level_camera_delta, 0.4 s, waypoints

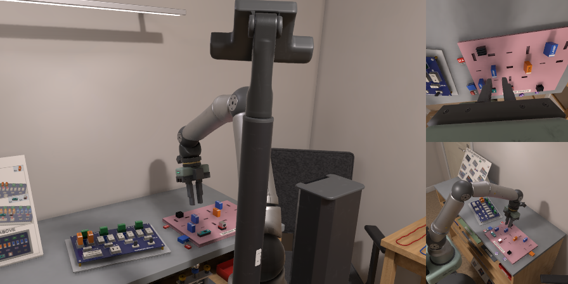R -34 538 1264, 16 96 -22, 81 0 59, 22. Base. Camera 625, 1 25 97, 100 -4 0

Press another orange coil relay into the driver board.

R567513543500496499500 B500500500
